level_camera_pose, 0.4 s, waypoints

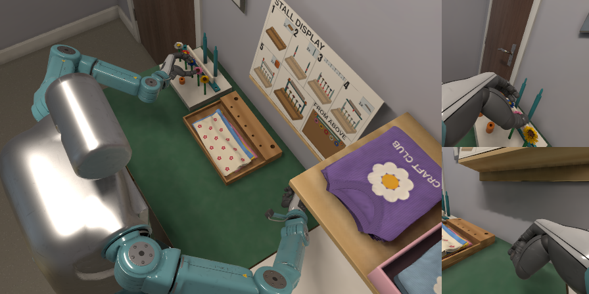R 239 1308 607, -27 75 60, 67 -30 68, 0, tips 21 44 80, 18 47 124, 6 44 75. L -89 1224 1067, 81 48 34, 32 12 -94, 40, tips 15 -19 124, 21 -74 125, 4 -75 125. Base. Camera 1399, 1 86 51, 100 -2 0
R560827402473575560567470568000t500500500i500500500m500500500 L478806517581548534532512406040t500500500i500500500m500500500 B500500500

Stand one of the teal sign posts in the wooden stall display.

R568830399467567567563463568000 L485808527580534549552500415040
